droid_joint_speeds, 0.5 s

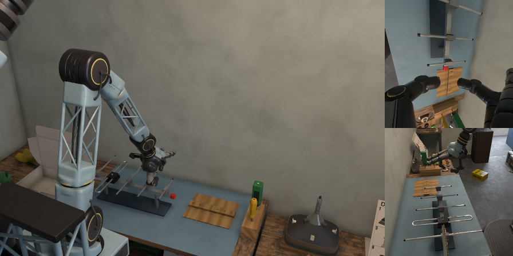R joints -11 12 -10 138 27 5 -32, 597 14 1035, 44 1 -90, 89 12 44, 34, tips 0 -30 157, 30 125 157, 0 28 160, -30 123 158. Torso joints 537. Camera -643 -759 2048, 79 39 -47, 45 -89 2

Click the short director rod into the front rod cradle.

done
